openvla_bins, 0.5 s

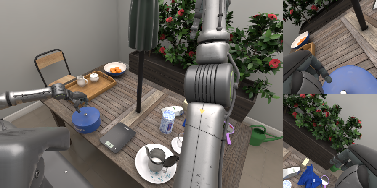R 222 -241 596, -5 78 63, 60 -48 64, 114, tips 18 -13 147, 25 124 148, 5 125 149, -15 125 145, -33 123 122. L -411 98 1104, -6 77 63, -45 54 -71, 30, tips 18 -22 148, 18 -86 149, 8 -52 84, -12 -48 74, -25 -47 67. Camera 1703, 5 -77 -63

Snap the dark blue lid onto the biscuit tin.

129 128 128 128 128 128 255 128 128 128 128 128 128 128 128 128 128 128 128 128 128 128 125 118 108 128 128 128 53 128 125 128 128 128 128 128 128 128 128 128 131 127 128 130
